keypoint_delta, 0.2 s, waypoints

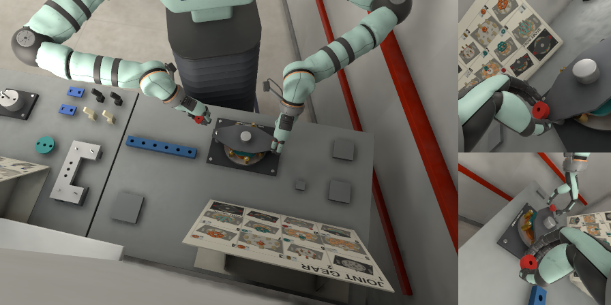R -115 843 437, 0 100 0, 93 0 -37, 20, tips 13 22 104, 21 54 105, 5 54 105. L 114 843 358, -4 100 0, 21 1 98, 34, tips 12 -16 104, 20 -63 105, 6 -63 105. Base. Camera 924, -3 93 36, 100 3 0

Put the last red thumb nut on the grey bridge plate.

R532482476514501494487501505t501513496i499493499m500494498 L500500500499500496500500505t500500500i500500500m500500500
